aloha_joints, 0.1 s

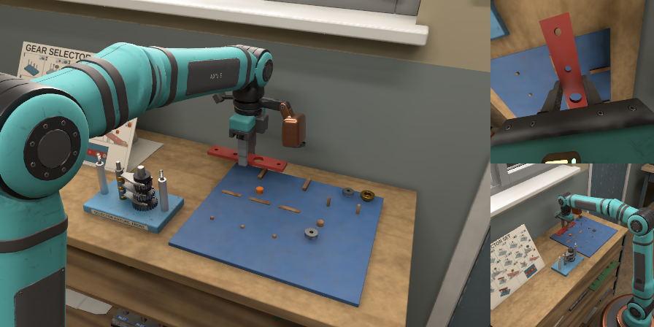R joints 23 8 95 0 77 84, 677 -267 100, 0 0 -100, 95 -30 0, 37. Base. Camera -205 -328 619, 85 6 -52, 9 -100 3
[0.408, 0.133, 1.660, -0.003, 1.345, 1.473, 0.34, 0.000, 0.000, 0.000]

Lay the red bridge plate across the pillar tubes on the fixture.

[0.323, 0.039, 1.736, 0.004, 1.369, 1.548, 0.22, 0.000, 0.000, 0.000]
